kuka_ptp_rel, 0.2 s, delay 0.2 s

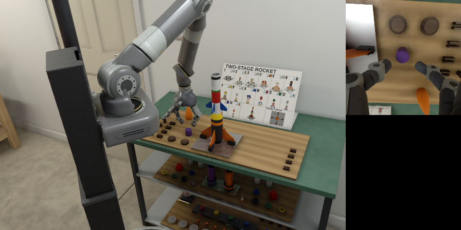R joints -11 55 33 119 -77 33 -41, 397 291 95, 0 0 -100, -64 77 0, 45, tips 0 -35 176, 30 122 159, 0 33 178, -30 125 157. Torso joints 908. Base. Camera -65 -970 912, 26 83 -50, 94 -34 -9

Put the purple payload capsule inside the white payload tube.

PTP_REL {A1 -0.23, A2 0.33, A3 -0.26, A4 -0.22, A5 -0.21, A6 -0.17, A7 0.25}
GRIP(44.8)
